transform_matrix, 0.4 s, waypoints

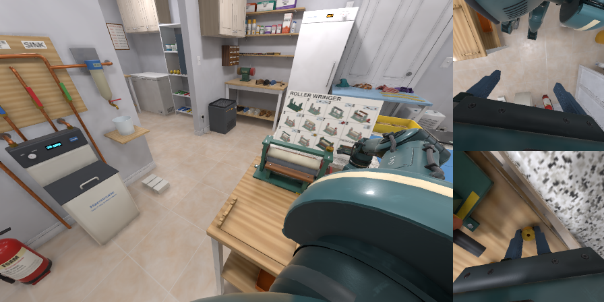R 140 -798 14, 0 0 -100, -14 -99 0, 24. L 260 124 447, 0 0 -100, 0 100 0, 110. Base. Head -39 34. Camera 98 -55 542, 64 -51 -57, -62 -78 0
right matrix: 0.991 -0.136 -0.003 0.140 -0.136 -0.991 0.004 -0.798 -0.003 -0.003 -1.000 0.014; gripper: 0.024
left matrix: -1.000 0.000 0.000 0.260 0.000 1.000 -0.001 0.124 0.000 -0.001 -1.000 0.447; gripper: 0.110
base: 0.000 0.000 0.000
head: -0.674 0.601

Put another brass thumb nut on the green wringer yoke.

right matrix: 0.992 -0.129 0.005 0.140 -0.129 -0.992 -0.004 -0.799 0.005 0.003 -1.000 0.099; gripper: 0.014
base: 0.001 0.000 0.000
